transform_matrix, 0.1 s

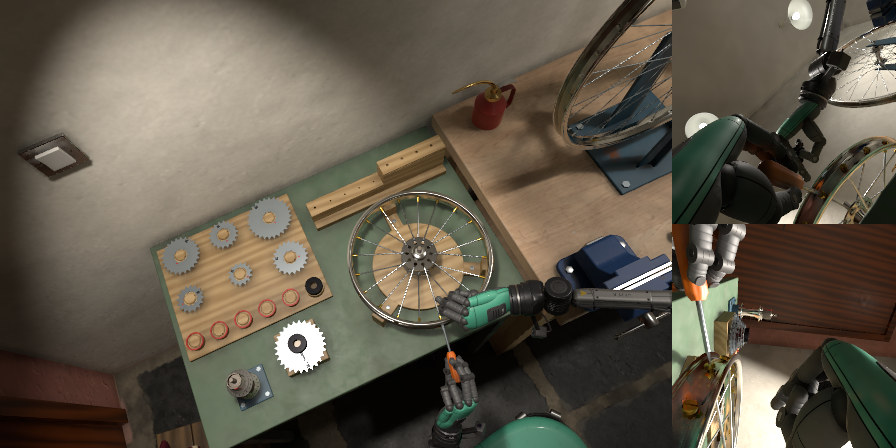R 554 -23 148, 83 36 -42, -24 92 31, 0, tips 21 44 80, 18 48 124, 6 44 75, -10 40 66, -23 39 60. L 442 22 56, 91 -36 23, 35 34 -87, 11, tips 15 -32 124, 24 -58 125, 6 -58 125, -10 -43 56, -22 -42 51. Base. Camera 387 207 1181, 39 -13 -91, -54 -83 -11
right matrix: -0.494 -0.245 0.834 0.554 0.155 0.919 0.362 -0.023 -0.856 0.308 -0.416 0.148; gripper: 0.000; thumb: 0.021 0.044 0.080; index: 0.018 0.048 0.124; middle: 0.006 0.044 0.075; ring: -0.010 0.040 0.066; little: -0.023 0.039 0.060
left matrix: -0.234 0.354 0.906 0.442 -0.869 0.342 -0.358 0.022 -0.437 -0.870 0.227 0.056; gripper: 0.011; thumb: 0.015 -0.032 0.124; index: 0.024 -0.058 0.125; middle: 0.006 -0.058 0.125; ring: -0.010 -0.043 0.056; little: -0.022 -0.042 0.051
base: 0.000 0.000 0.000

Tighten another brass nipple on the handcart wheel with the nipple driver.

right index: 0.017 0.048 0.124; ring: -0.010 0.040 0.067
left matrix: -0.241 0.357 0.902 0.443 -0.870 0.332 -0.364 0.021 -0.429 -0.873 0.231 0.055; gripper: 0.000; thumb: 0.018 -0.052 0.117; index: 0.021 -0.046 0.120; middle: 0.006 -0.050 0.122; little: -0.022 -0.042 0.050
